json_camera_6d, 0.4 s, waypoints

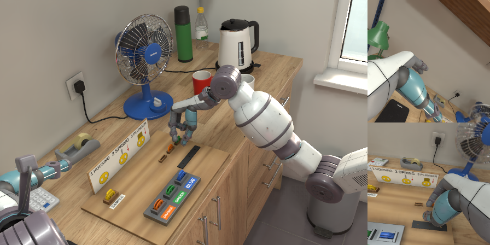R -12 52 1238, -18 94 30, -73 -33 60, 5, tips 21 40 153, 24 77 155, 9 54 93. L -273 77 630, 7 -26 96, 100 -4 -9, 119, tips 21 13 152, 30 -130 154, 6 -130 154. Camera 873, -8 -80 -60
{"right": {"position": [-0.012, 0.052, 1.238], "rotation": [-0.657, 0.110, -0.746, -0.733, -0.326, 0.597], "gripper": 0.005, "thumb": [0.021, 0.040, 0.153], "index": [0.024, 0.077, 0.155], "middle": [0.009, 0.054, 0.093]}, "left": {"position": [-0.273, 0.077, 0.630], "rotation": [-0.064, -0.964, -0.257, 0.995, -0.043, -0.085], "gripper": 0.119, "thumb": [0.021, 0.013, 0.152], "index": [0.030, -0.130, 0.154], "middle": [0.006, -0.130, 0.154]}}

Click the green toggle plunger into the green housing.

{"right": {"position": [-0.012, 0.024, 1.319], "rotation": [-0.658, 0.110, -0.745, -0.731, -0.332, 0.596], "gripper": 0.005, "thumb": [0.021, 0.040, 0.153], "index": [0.024, 0.077, 0.155], "middle": [0.009, 0.054, 0.093]}, "left": {"position": [-0.273, 0.077, 0.631], "rotation": [-0.064, -0.964, -0.257, 0.995, -0.043, -0.086], "gripper": 0.119, "thumb": [0.021, 0.013, 0.152], "index": [0.030, -0.130, 0.154], "middle": [0.006, -0.130, 0.154]}}
